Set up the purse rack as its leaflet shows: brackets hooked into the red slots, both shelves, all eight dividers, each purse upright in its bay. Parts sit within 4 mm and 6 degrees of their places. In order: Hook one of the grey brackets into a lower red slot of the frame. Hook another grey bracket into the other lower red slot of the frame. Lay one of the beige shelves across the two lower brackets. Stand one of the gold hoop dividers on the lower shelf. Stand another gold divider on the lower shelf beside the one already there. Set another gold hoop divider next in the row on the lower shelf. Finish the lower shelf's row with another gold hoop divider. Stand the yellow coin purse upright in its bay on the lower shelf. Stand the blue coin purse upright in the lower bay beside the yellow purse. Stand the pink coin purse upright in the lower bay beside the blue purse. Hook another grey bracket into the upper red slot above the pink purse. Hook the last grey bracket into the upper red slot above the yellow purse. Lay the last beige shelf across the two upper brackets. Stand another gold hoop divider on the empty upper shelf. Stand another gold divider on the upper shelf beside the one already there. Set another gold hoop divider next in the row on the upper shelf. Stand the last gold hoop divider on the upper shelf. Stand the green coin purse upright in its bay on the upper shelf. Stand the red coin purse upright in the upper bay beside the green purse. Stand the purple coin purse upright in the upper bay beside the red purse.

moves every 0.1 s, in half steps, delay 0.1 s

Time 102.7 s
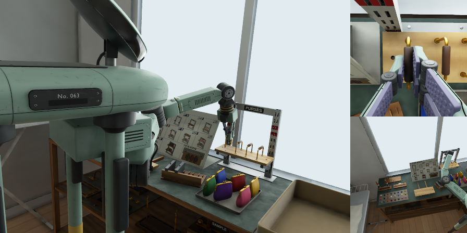C513 R576598574523594526578498438010e482567525

R500520500
R500520500
R500516500
R500510500e502514503
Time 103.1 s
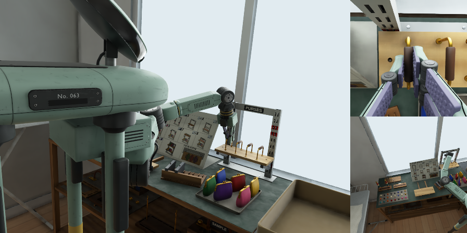C513 R576602574524594526578498438010e481569526

Re501510502
hold
hold
hold
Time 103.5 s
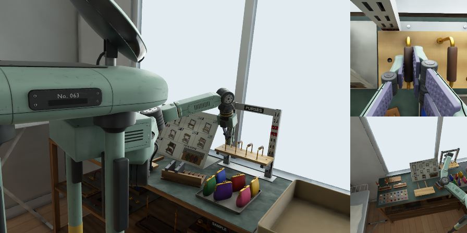C513 R576603574523594527578498438010e481570526

R500506500498500501511
hold
hold
hold
R500498500
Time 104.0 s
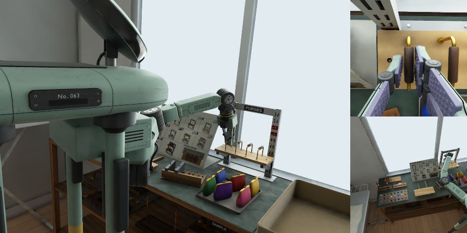C513 R576604574523594526578498438020e481571526

hold
hold
hold
R500494500
R500486500
